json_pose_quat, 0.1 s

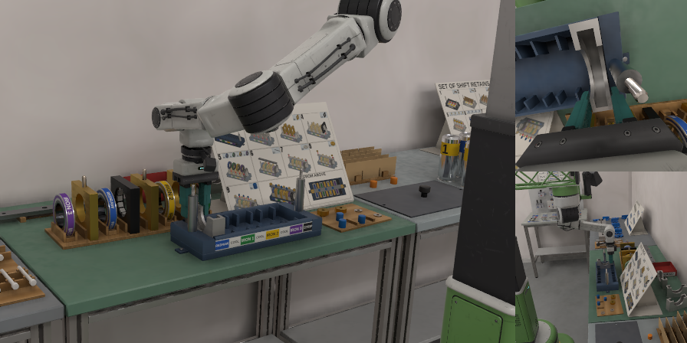R 567 274 75, 0 0 -100, 0 100 0, 37. Base. Camera -753 1068 584, 78 -57 -26, -58 -81 5
{"arm": {"position": [0.567, 0.274, 0.075], "rotation": [0.001, -0.001, -1.000, -0.002], "gripper": 0.037}, "base": [0.000, 0.000, 0.000]}

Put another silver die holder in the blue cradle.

{"arm": {"position": [0.567, 0.273, 0.084], "rotation": [0.001, -0.001, -1.000, -0.003], "gripper": 0.047}}
